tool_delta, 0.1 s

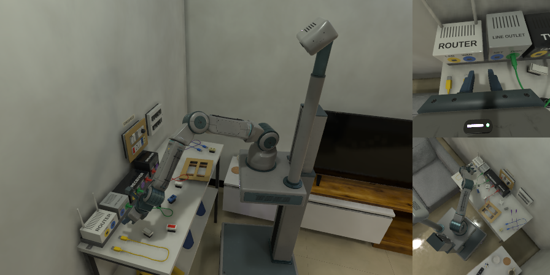R -346 887 790, -64 75 16, 25 1 97, 31. Camera 961, 1 51 86, 100 -1 0

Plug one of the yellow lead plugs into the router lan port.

R480462508500503499500
